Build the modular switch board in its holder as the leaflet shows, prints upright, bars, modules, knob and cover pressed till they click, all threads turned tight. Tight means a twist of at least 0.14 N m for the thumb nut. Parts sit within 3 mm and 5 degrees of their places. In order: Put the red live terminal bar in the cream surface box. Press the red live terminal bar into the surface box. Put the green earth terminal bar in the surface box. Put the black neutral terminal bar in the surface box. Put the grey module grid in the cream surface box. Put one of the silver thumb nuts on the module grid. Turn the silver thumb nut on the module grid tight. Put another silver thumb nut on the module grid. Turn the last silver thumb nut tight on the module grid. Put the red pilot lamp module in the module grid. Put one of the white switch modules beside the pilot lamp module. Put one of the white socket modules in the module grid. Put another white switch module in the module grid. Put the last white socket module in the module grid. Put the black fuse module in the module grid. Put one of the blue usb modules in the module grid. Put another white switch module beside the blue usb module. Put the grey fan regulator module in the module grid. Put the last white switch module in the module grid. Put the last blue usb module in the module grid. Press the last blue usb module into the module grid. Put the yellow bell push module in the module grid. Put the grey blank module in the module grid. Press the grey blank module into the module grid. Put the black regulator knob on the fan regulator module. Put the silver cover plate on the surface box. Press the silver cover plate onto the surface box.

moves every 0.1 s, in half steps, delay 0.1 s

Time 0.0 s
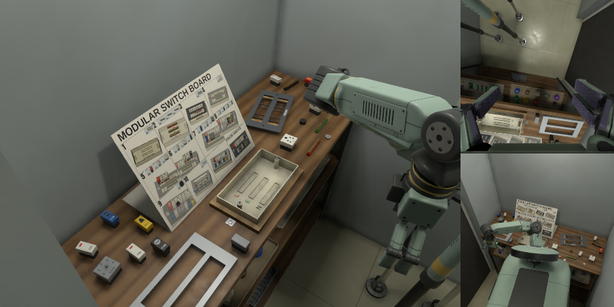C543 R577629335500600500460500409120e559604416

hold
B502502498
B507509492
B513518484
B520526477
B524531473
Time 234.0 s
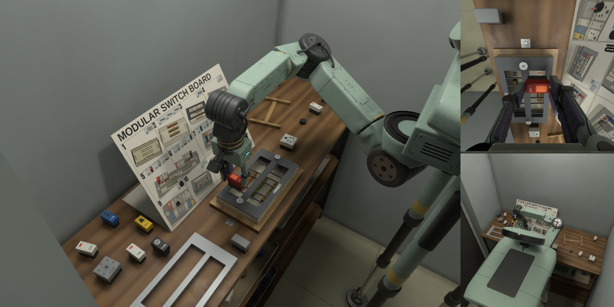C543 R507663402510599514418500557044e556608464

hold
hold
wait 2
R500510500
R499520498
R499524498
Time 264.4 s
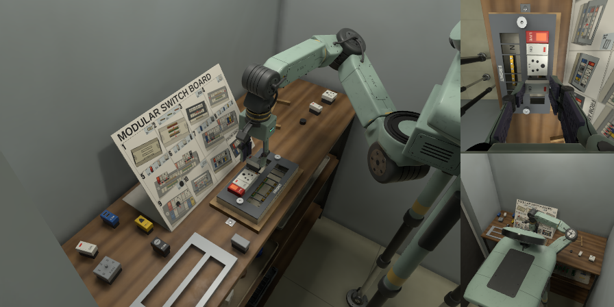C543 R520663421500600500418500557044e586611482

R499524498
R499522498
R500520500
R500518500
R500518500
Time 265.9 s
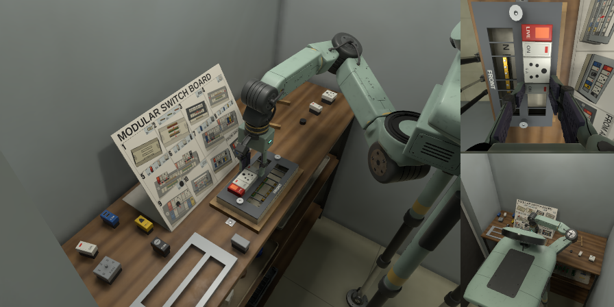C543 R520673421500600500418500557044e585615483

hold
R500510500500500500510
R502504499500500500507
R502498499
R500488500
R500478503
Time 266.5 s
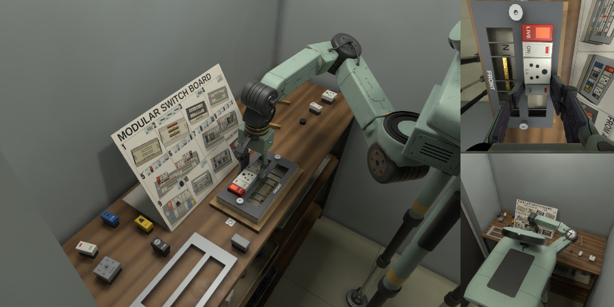C543 R520673420500600500418500557051e585615483

R505470509
R525472532
R545480559500502500504
R558490577
R562498584499502498500
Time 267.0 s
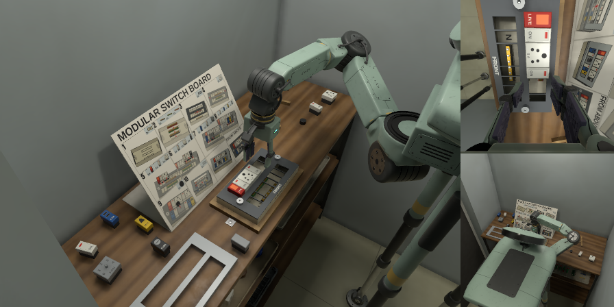C543 R525667427499600500418500557052e594615485

R562502584
R563502586502502499500
R563500586
R563500586e606500482
R562500584500502497500e600490475
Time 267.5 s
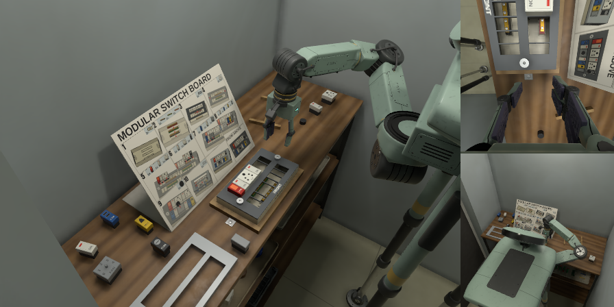C543 R544667452499600499419500559055e629623487

R563500586e595488469
R564502587500502500500e592492463
R562500584e578506468
R563498586502502499500e567512471
R562500584502502499500e558490463
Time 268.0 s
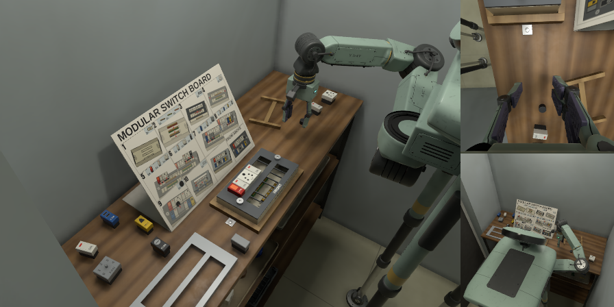C543 R559667474499600499420500560055e648623480

R564502587502502499500e554486462
R563500586
R562500587502502499500
R562500584e530496477
R562500584502502499500e525478473
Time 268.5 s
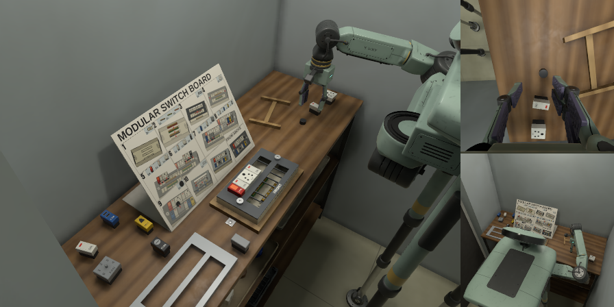C543 R578667499500600499421500561055e663623471

R563500586e518488482
R563500586503502500500
R560500583503502500500
R557502578502502499500
R551508572502502499500
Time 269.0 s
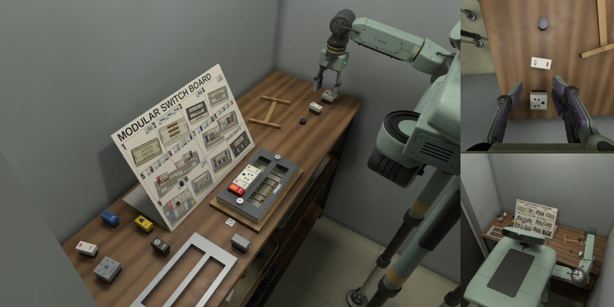C543 R595667522500600500422500563055e666623468

R532520546
R515528524
R501520507
R498506501
hold
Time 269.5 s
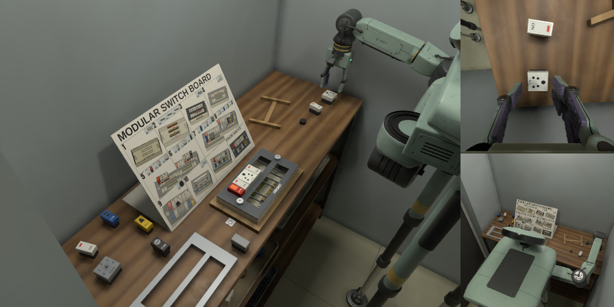C543 R602671531500600500422500563055e666626469

hold
R500514500
R500530503
R500536503
R500532500
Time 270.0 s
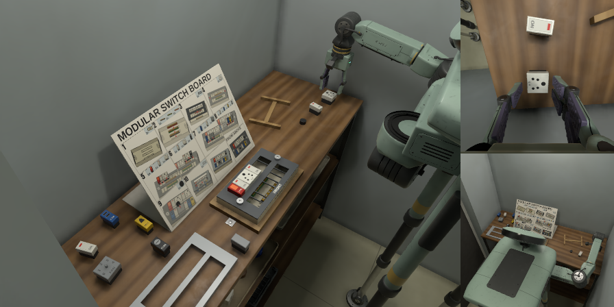C543 R602674531500600500422500563055e666627469

R500520500
hold
hold
R500498500500500500478
hold
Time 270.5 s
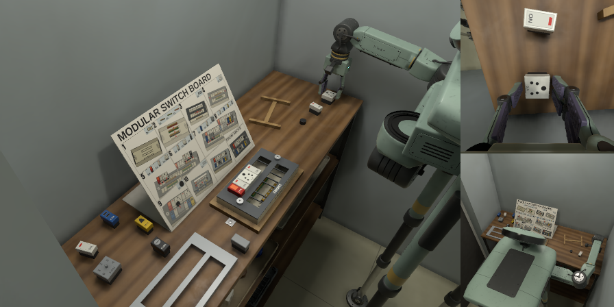C543 R602679531500600500422500563055e667630470

hold
hold
hold
hold
hold
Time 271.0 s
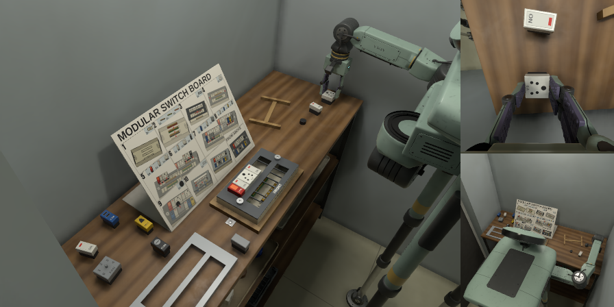C543 R602679531500600500422500563044e667630470

hold
R502484499
R502464499
R497436497
R491420489
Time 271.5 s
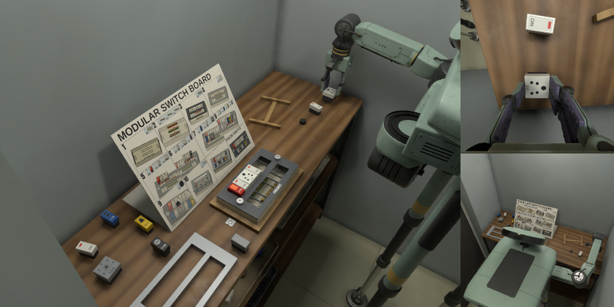C543 R602673531500600500422500563044e667628469

R472428464
R453444440500498500500
R443472422
R438492416498498501500
R436500413
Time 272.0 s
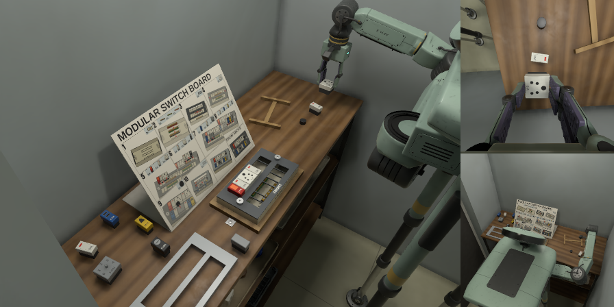C543 R591659517500600501422500562044e665619468

R436500413497498500500
R437500414
R434502414498498501500e475476508
R434500414
R434500411498498501500
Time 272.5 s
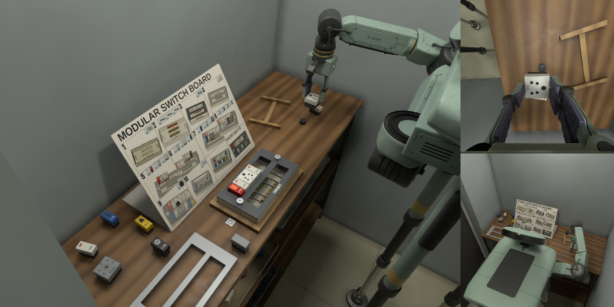C543 R574659494500600501421500561044e660614469

R434500411
R436500413498498501500e448494529
R437500414498498501500e440508538
R435502416498498501500
R433500413498498501500e422496532
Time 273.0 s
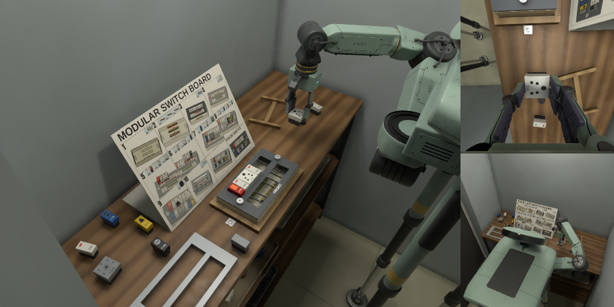C543 R556659470500600501420500560044e648610476

R436500413498498501500e412502533
R437500414498498501500e407510533
R435500416498498501500e399508526
R434500414e394498515
R435500416500498500500e386504511
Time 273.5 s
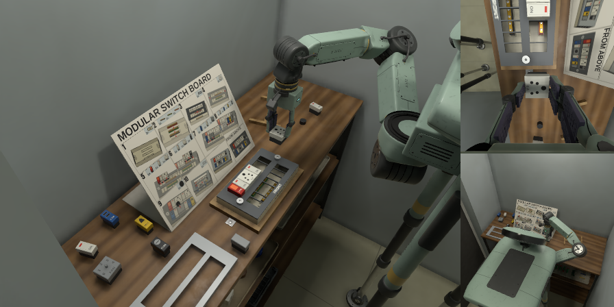C543 R537659444500600500419500558044e617609484

R441500419e392502503
R445504424498498501500e406494491
R461514449e434510496
R481522474e457534508
R493518492e479532510
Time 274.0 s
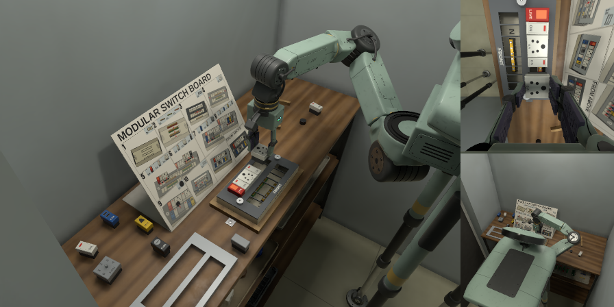C543 R525661428500600500418500557044e596610484

Re494512502
R500500500
hold
hold
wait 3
R500510500
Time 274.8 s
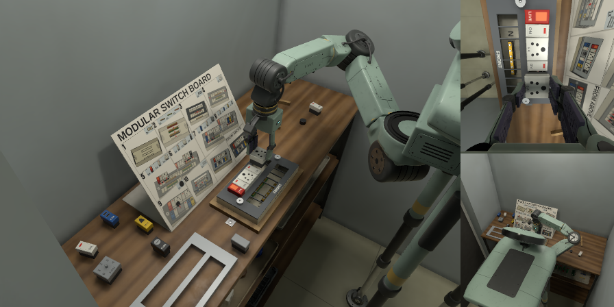C543 R525663428500600500418500557044e594614485

R500520500
R500524500
R500522500
R500520500
R500518500
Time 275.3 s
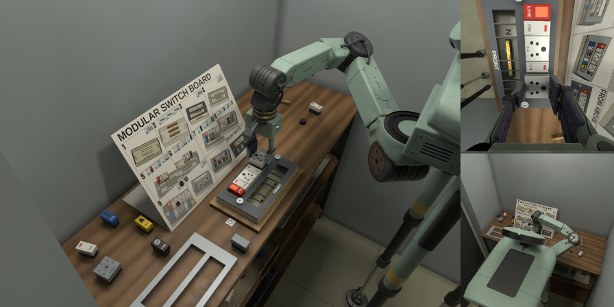C543 R525668428500600500418500557044e593616486

R500516500
R500514500
R500510500
hold
hold
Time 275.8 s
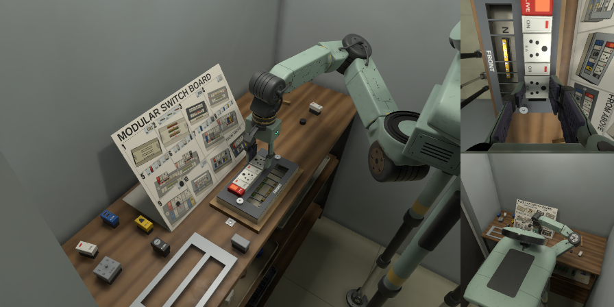C543 R525671428500600500418500557044e593617486

hold
R502506499
R502512499
R500516500
R500518500
hold
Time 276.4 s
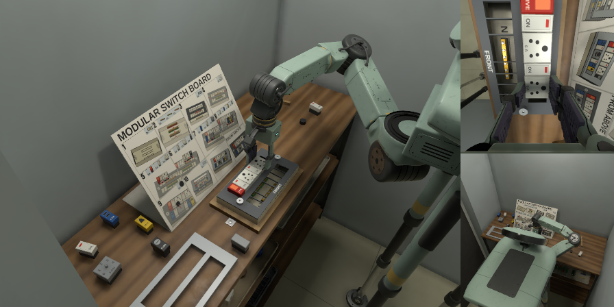C543 R525672428500600500418499557044e593618486

R502518499
hold
hold
R500510500500500500510
R500502500500500500507
R500498500
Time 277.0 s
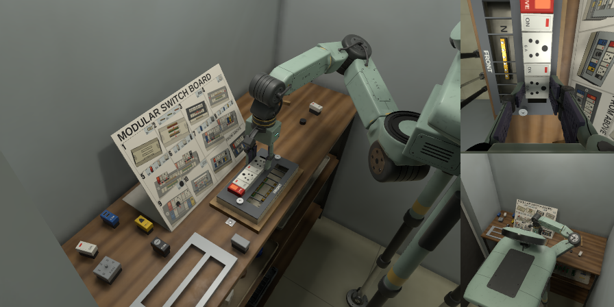C543 R525673428500600500418500557049e593618486

R500490500
R497480497
R491470492
R470472471
R446484446500498500504
